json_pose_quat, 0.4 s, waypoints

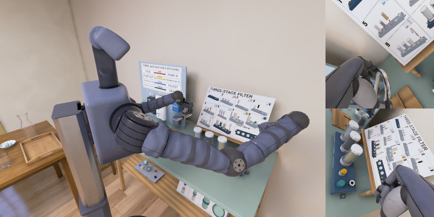R 688 -272 252, 17 6 -98, 28 95 11, 0, tips 21 44 80, 17 47 124, 6 44 74, -10 40 67, -22 39 60. L 588 232 197, 1 15 -99, -96 -27 -6, 48, tips 15 -4 125, 15 -89 126, 6 -44 63, -10 -42 56, -22 -41 51. Base. Camera -41 -633 742, 41 81 -41, 89 -46 -3
{"right": {"position": [0.688, -0.272, 0.252], "rotation": [0.082, 0.145, 0.985, 0.044], "gripper": 0.000, "thumb": [0.021, 0.044, 0.080], "index": [0.017, 0.047, 0.124], "middle": [0.006, 0.044, 0.074], "ring": [-0.010, 0.040, 0.067], "little": [-0.022, 0.039, 0.060]}, "left": {"position": [0.588, 0.232, 0.197], "rotation": [0.065, -0.795, 0.602, 0.040], "gripper": 0.048, "thumb": [0.015, -0.004, 0.125], "index": [0.015, -0.089, 0.126], "middle": [0.006, -0.044, 0.063], "ring": [-0.010, -0.042, 0.056], "little": [-0.022, -0.041, 0.051]}, "base": [0.000, 0.000, 0.000]}

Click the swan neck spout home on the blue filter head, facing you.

{"right": {"position": [0.688, -0.272, 0.249], "rotation": [0.084, 0.141, 0.986, 0.041], "thumb": [0.022, 0.044, 0.081], "index": [0.017, 0.049, 0.125], "middle": [0.006, 0.043, 0.074]}, "left": {"position": [0.629, 0.111, 0.263], "rotation": [-0.048, -0.791, 0.590, -0.151], "gripper": 0.033, "thumb": [0.015, -0.026, 0.124], "index": [0.016, -0.068, 0.125], "little": [-0.021, -0.040, 0.052]}}
